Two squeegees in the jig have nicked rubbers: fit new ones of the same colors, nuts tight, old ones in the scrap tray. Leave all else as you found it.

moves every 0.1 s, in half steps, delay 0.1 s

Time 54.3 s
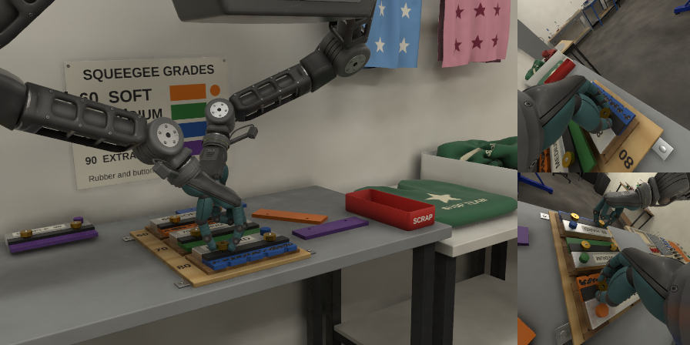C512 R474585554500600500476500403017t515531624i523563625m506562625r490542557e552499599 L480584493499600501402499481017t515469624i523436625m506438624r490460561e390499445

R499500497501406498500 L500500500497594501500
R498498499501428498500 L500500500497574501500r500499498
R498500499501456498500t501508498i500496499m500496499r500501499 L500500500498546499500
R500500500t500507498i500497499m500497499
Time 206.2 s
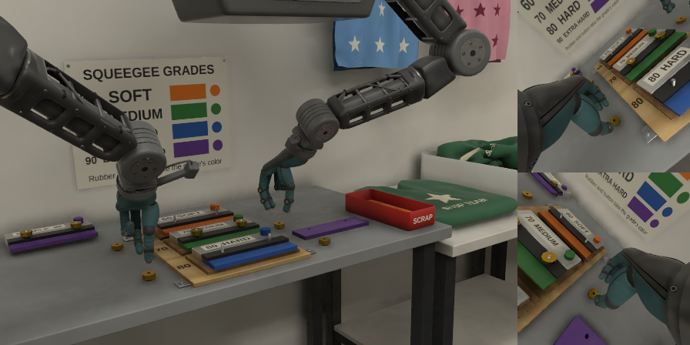C512 R509584550500600500429500570035t515522624i523572626m507572625r490540566e610502554 L446584483499600501536501407034t515477625i524428626m507428626r490460566e413481399

R501544498t500510500m500489500 L501544498
R501544498t500505500i500493500m500495500 L500542500t500493500i500507500m500506500
R500530500t500504500i500494500m500495500 L500532500t500495500i500506500m500506500
R500516500t500500499i500498500m500499500 L500516500t500495499i499504499m500503499
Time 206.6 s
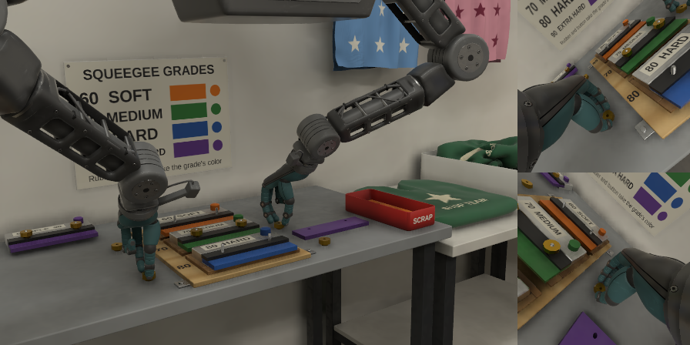C512 R510592550500600500429501570020t515529624i523565626m507564625r490540566e608505552 L446592483499600501536501407020t515470625i524436626m507435626r490460566e418485399

Rt500506498i500497498m500496498r500500499 L500506500t501492497i499505498m500503498r500500498
Rt501509498i500496498m499495498r500500497 Lt502491497i499505498r500500497
Rt501510498 Lt502488497i499508498m500505499r500500497
Rt501511498i499495499m500495499r500500497 Lt502488497i499509498r500500497
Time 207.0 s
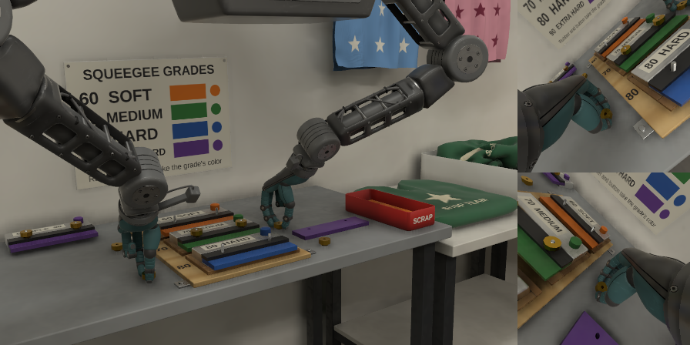C512 R510594550500600500429500570018t515530624i524563625m506562625r490540564e608505552 L446593483499600501536501407017t515469624i524436626m507437625r490460564e419486400

Rt501511497i499494499m500494498r500500497 Lt502487497m499505499r500500497
Rt501512496i499493498m500493497r500500497 Lt502485496i499509497m499506498r500500497
R502496501t501514496i499492498m500492497r500500497 L501496498t502486496m500505498r500500497
R502486501 L501486498m500505498r500499497
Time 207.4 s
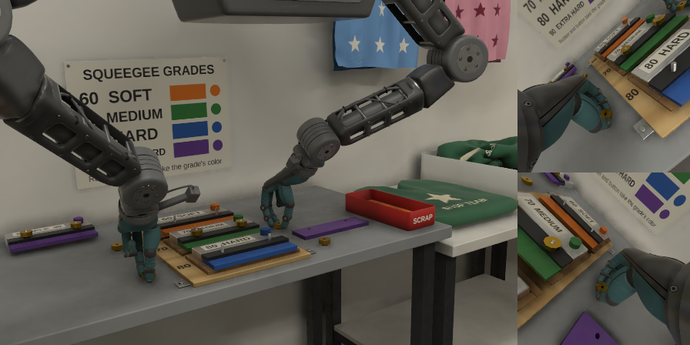C512 R510594550500600500429501570017t515531624i524563625m506562625r490540561e608505552 L446593483499600501536501407016t514469624i524437626m506439625r490460560e419486400

R500458500t501515496r500501497 L502458501t502489497i498507498m500503499
R500434500500498500500e514476523 L501432503r500499498
R497426501 L502426501r500499498e449458507
R489438503500494500500r500501499 L507438504t502490497r500499499e451470515
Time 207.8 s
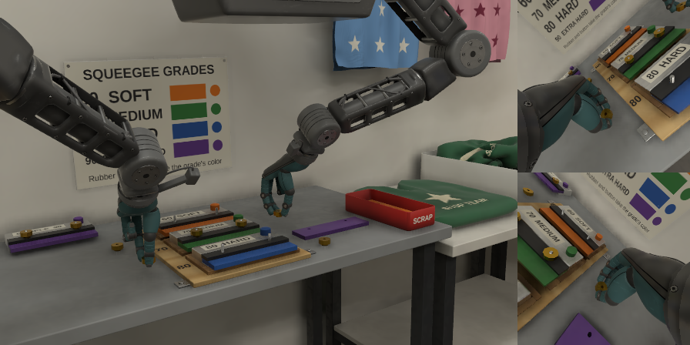C512 R510584550500600500428500570016t515531624i524563626m506562625r490541557e610503554 L447584483499600501536501407016t515469624i524437626m506438625r490458557e415482399

R466462503500480500500t501516495i498491497m499491497 L527462509t502488497i499508498r500499499e489500507
R440484506500462500500r500501499 L555484517t502487496m500504498e536530494
R414498511500444500500r500501499 L585498525t502485496i499509497m500505498
R394500513500432500500 L603500531t502486496
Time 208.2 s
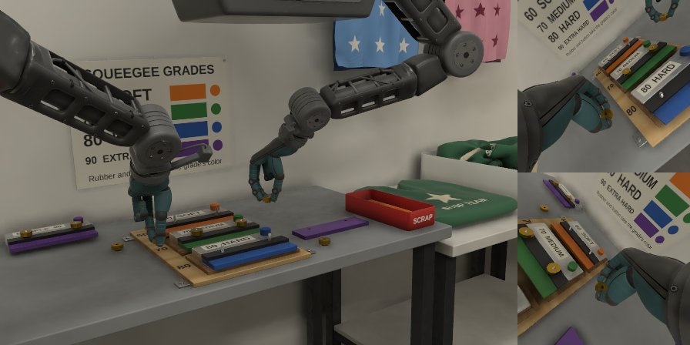C512 R501578550501600500417501556016t515531624i524562625m506562626r490542556e608502559 L454577485499600501536501407016t515469624i524437626m506438625r490457556e412481400

R384500514500428500500 L609502533t502487496
R390500513500430500500 L603502531
R411506512499444502500 L578508526
R439512508499460502500 L552512518501500498500
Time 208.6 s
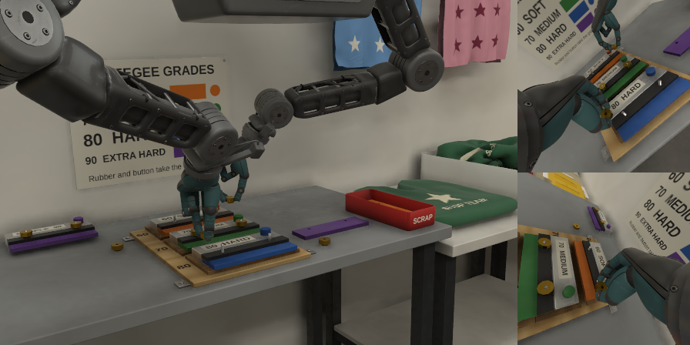C512 R480578553501600501401501511016t515531624i524562625m506561626r490543556e591509572 L475577491498600500536501407016t515469624i524437626m507438625r490457556e432493399

R469512500500480500500 L524512507t502485496
R488508500500492500500 L509506501i498509498
hold
Lt502486496i498510497
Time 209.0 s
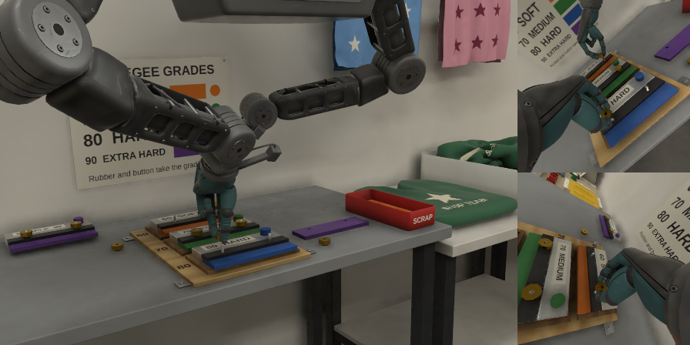C512 R474580554501600500400501498016t515531624i524562625m506561626r490543556e583510578 L479579493499600501536501407016t515469624i524437626m507438625r490457556e439497400

Lt502488496i498509497
Lt502490497i499508497m500503498
Li499507498m500503499
Lt502488497i499508498
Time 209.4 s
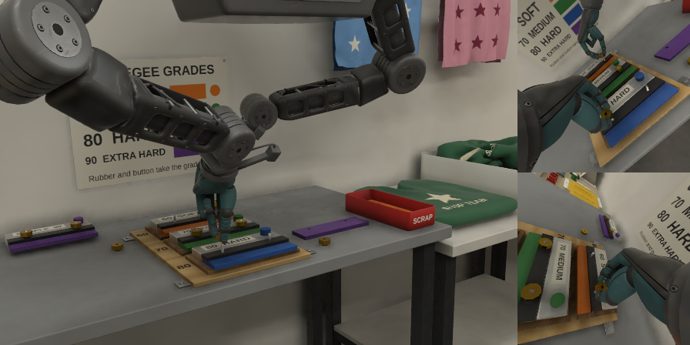C512 R474580554501600500400501498016t515531624i524562625m506561626r490543556e583510578 L479579493499600501536501407016t515469624i524437626m507438625r490457556e439496400

Lt502485495i498510497m499505498
hold
Lt502486496i498510497
L500502500t502486496
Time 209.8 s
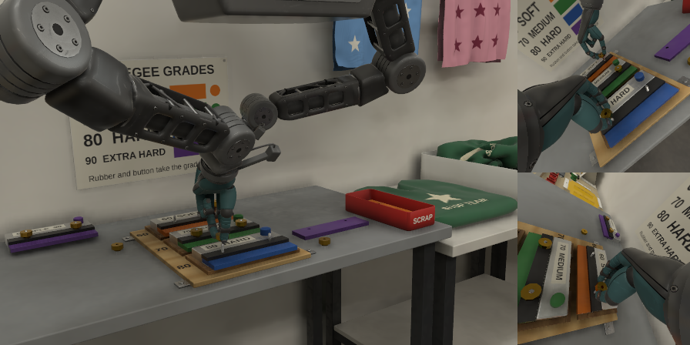C512 R474580554501600500400501498016t515531624i524562625m506561626r490543556e583510578 L479579493499600501536501407016t515469624i524437626m506438625r490457556e439496400

R500502500 L498504499t502484495i498511496
L498504499
R500504500 L498506499
R500504500 L499506497t503483495i498511497m500506498
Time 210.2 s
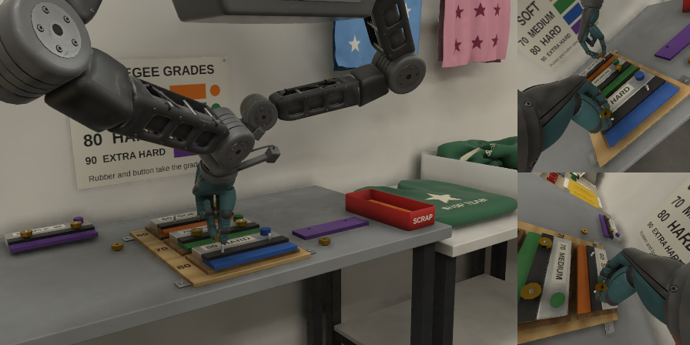C512 R474580554501600500400501498016t515531624i524562625m506561626r490543556e583510578 L479580492499600501536501407016t515469624i524437626m506438625r490457556e439497400

R500506500 L500508500t503482495
R500508500 L500508500e497504505
R500508500 L500508500t502484495e497506505
R500508500 Lt502486496i499510497m500505498e498504503
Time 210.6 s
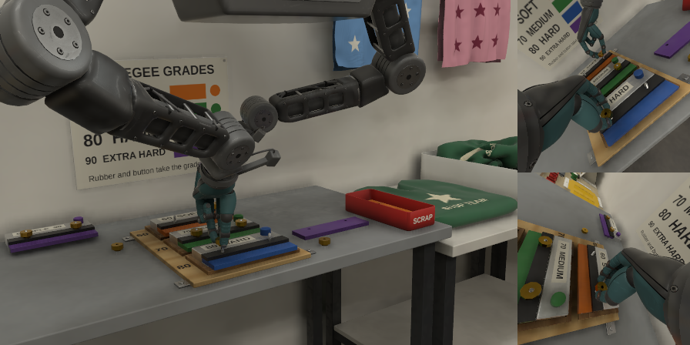C512 R474582554501600500400501498016t515531624i524562625m506561626r490543556e583510578 L479582492499600501536501407016t515468624i524437626m506439625r490457556e439497400

L500504500t502488496i499509497m500503498
Lt501489497m500503499
Lt501490498i499508498m500502500
Lt502489497m500503499
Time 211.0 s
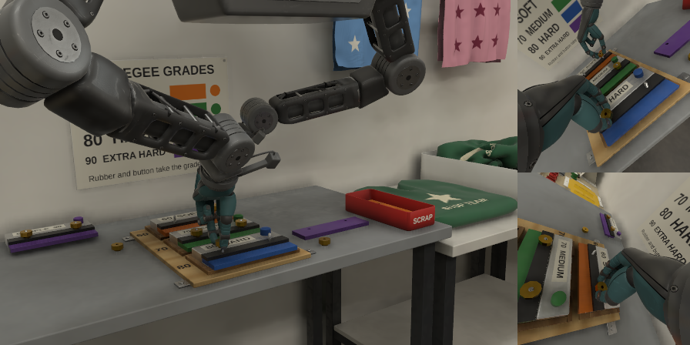C512 R474583554501600500400501498016t515531624i524562625m506561626r490543556e582510578 L479582492499600501536501407016t514469624i524437626m506438625r490457556e439498401

Lt502488497i498508498
Lt502490498m500503499
Lt502492498i498507498m500502500r500500501
Lt502493498i499506498m500501500
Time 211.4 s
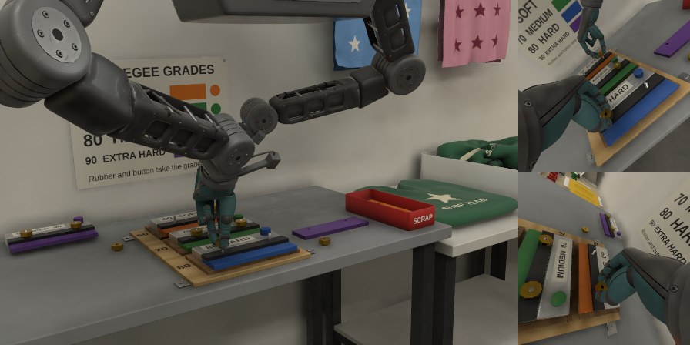C512 R474583554501600500400501498016t515531624i524562625m506561626r490543556e582510578 L479582492499600501536501407017t514469625i524437626m506438625r490457556e439498401

Lt502494498r500501502
Lt501495499i500505499r500501503
Rt500514496i498492498m501492496 Lt501494498r500501503
R500502500t500513496i498493498 L500502500t502490498i499507498m500502499r500500501
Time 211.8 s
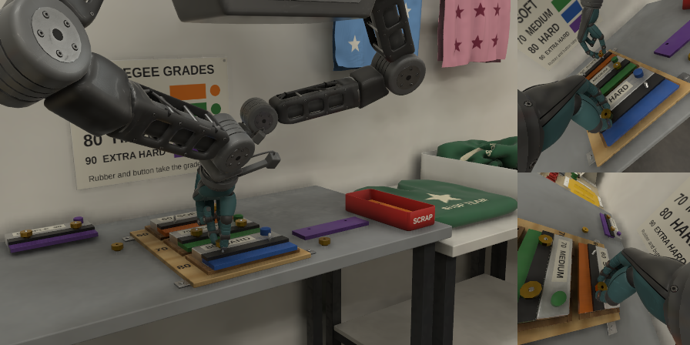C512 R474583554501600500400501498016t515531624i524562625m506561626r490543556e583510578 L479582492499600501536501407017t515470625i524437626m506438626r490458558e439498401

R500504500m500493497 L500504500t501491498r500500499
R500508500t500513496i499494498m500494497 L500506500
R500510500t500512496 L498508499i499506498r500499499
Lt502492498m500501499
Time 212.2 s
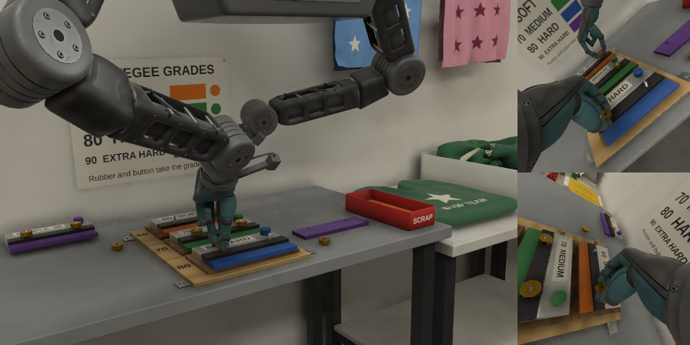C512 R474584554501600500400501498017t515530624i523563625m507562625r490543556e582511578 L479583492499600501536501407017t514470625i524437626m506438625r490458558e439498401

R500504500500504500500 L499504502500496500500t501494499i499504499
R500502500500524500500t501512497m499494498 L499502502500476500500t500498500i500501500m500501500r500501500
R500502500500548500500e512526442 L501502503500450500500t500501500i500499500m500499500
R500502500500580500500 L502502501500418500500t500503500i500496500m500496501
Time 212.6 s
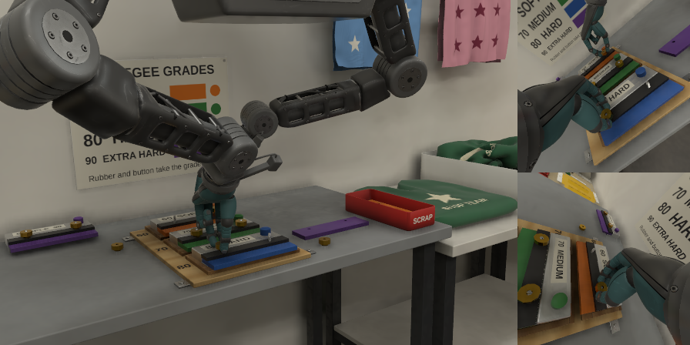C512 R474584554501600500400501508017t514530624i523562625m507562625r490543556e583512575 L479584492499600501545501411018t514471625i524437626m506438625r490458558e441498401

R499500502500602500500 L503502502499398502500t501498500i500501500m500501500e638510515
R502500501500598500500 L503500499499404502500t502495499i499503499m500501499r500501508
R502500501502576501500e480534406 L500498500499426502500t502491498i499506499m500503499r500501507
R501502503503544499500 L500498500500460500500t502488497i499506498m500505498r500500503
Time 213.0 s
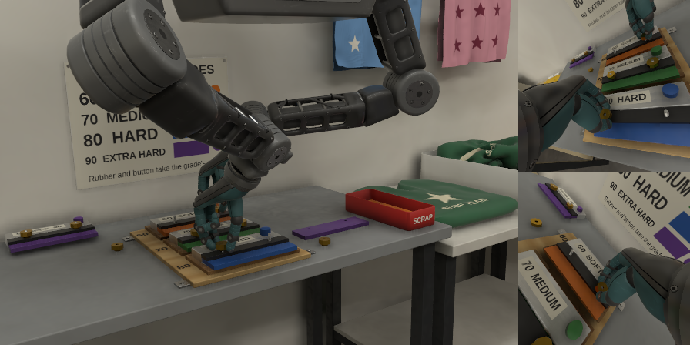C512 R474584554500600499423501564017t514530624i523562625m506562625r490543556e583521553 L479584492499600500589501454019t514471625i524437626m506437625r490460562e465500403

R499502502501514498500t502509498i499496499m500495498 L501498503502488501500t502486496i499507498m500505498r500500497
R500502500501480498500t501503500i500499500m500498500 L499498502502522501500r500500497
R500502500500450500500t500499500i500501500m500501500 L501500503500548500500r500500497
R500502500500416500500t499497500i500503500m500503500 L498500503500582500500r500500497
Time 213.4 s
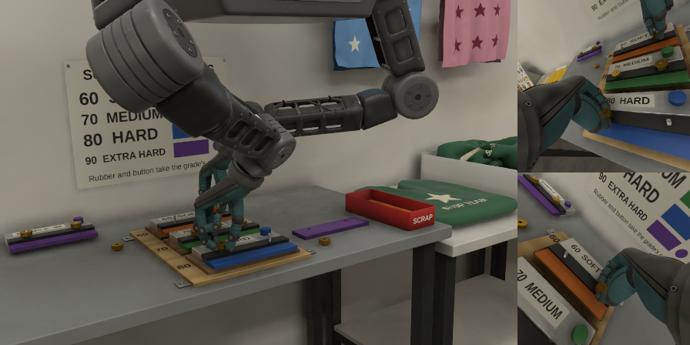C512 R474584554501600500425501567018t515529624i524563626m506562626r490543556e581523549 L479584492499600501590501456016t514469624i524437626m506439624r490459561e469500404

R498502499499392502500t499495500i500505500m500506500e509444641 L501500503500606500500
R499498502499388502500t500495500i500505500m500507500r500498504 L499498502500614500500r500499497
R501498503499392502500t501498500m500505500r500497506 L501498503500608500500e351492511
R502498501497398501500m500502500r500498508 L502498501499598497500
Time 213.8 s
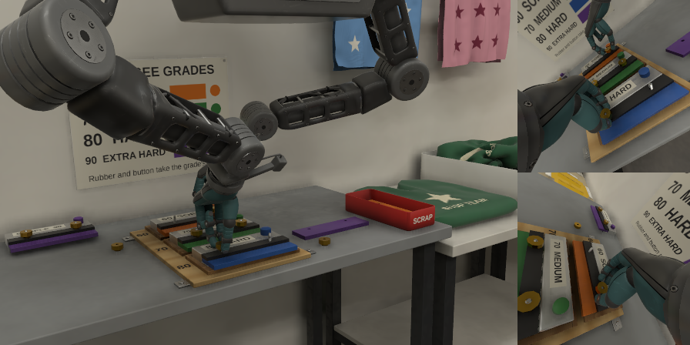C512 R474585554501600501400501503030t514524624i523568625m506569625r490541558e583513572 L479584492498600500540501408016t514469624i524437626m506439624r490459557e445499401

R501498503497406501500t501500500 L502500501499592497500r500499499
R500498504498410499500r500500504 L502500501499588497500
R501500503498414499500 L502498501500586500500
R499498502497416501500 L502498501500584500500
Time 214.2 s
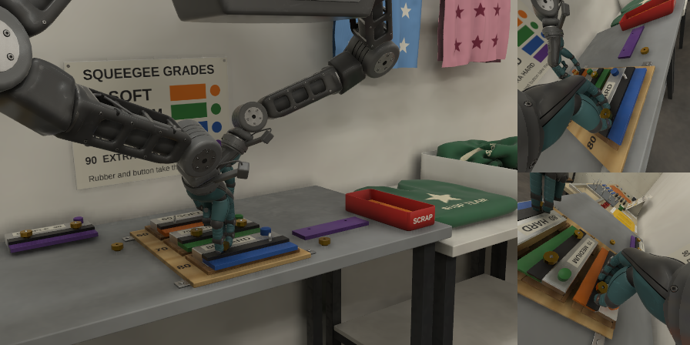C512 R474585554501600501418501442030t515524624i523569625m506570625r490540565e571500595 L480584493499600501477500403016t514469624i524437626m506439624r490458556e420497407

R502498501497416501500 L502500501500582500500
R501498498498416499500 L500500500498580499500
R498498499500418500500 L500500500498580499500
R498498499500420500500t500503500i500498500m500497500 L500500500498580499500
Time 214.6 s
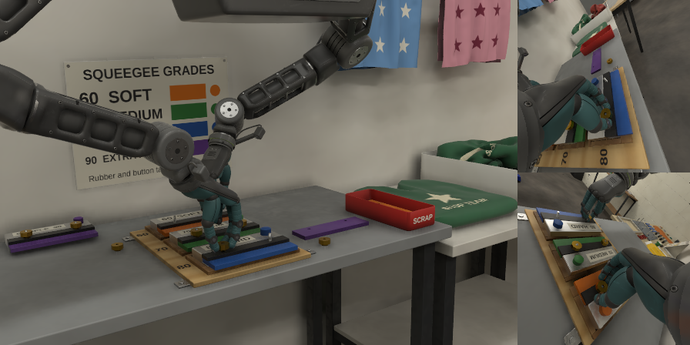C512 R474585554501600500463500407030t515524624i523569625m506570625r490540566e556494602 L480584493499600501429500430016t514469624i524437626m506439624r490457556e402497422

R500500500500418500500t500505500i500495500m500495500e424498499 L501500498498582499500
R500500500500416500500t500505500i500495500m500495500 L501500498498586499500e448500625
R498500499500414500500t500505500i500495500m500495500 L501500498498588499500
R498500499500422500500t500500499i500499500m500499500 L501500498498580499500
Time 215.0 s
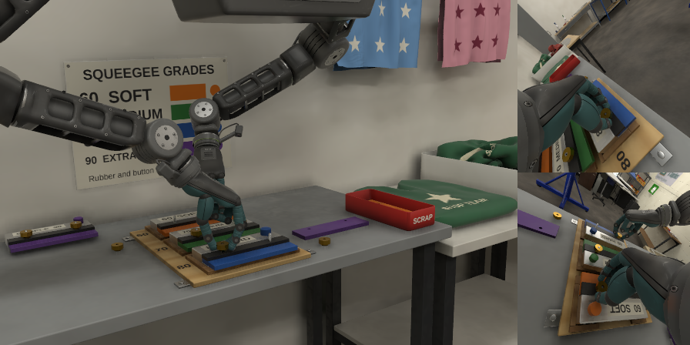C512 R474584554500600500512500401022t515528624i524565625m506565625r490540566e542494602 L480584493499600502404500473016t515469624i524437626m506439624r490457556e389497443

R500502500501436498500t500503499i500498499m500498499r500500499 L501498498497564501500t501490497i499506498m500503499
R500500500501480498500t500508497i499497498m500497498r500500497 L501498498497520501500t500496499i500502499m500501499
R500500500500528500500t500509498i499496499e521500508 L500498500498474499500t500501500i500499500m500499500
R501500498500566500500r500500497 L501500498500436500500t500503500i500497500m500497500
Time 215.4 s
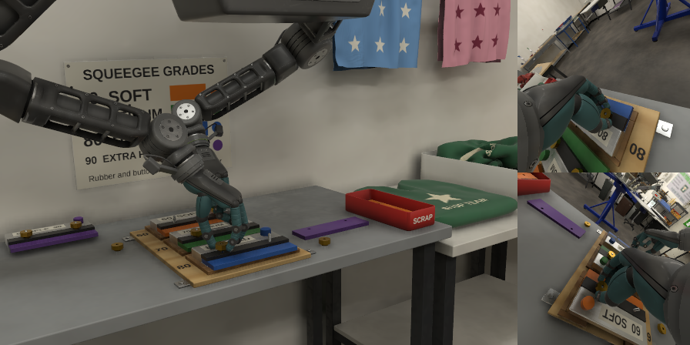C512 R474584554501600500547500412018t516531624i523564625m506564625r490540564e531494599 L480584493499600501401499510017t514470624i525436626m506438624r490457556e386498460

R501500498500584500500t500505499i500497500r500500497 L503500499500418500500t501505500i500495500m500496500
R501500498500588500500m500496499 L501500498500410500500t501506500i500494500m500494500r500501504
R501500498500586500500t501505499r500500497e578498510 L500498500500412500500t501505500i499497500r500501505
R500500500500582500500t502507499 L497500501502416501500t501502500m500497501r500501505
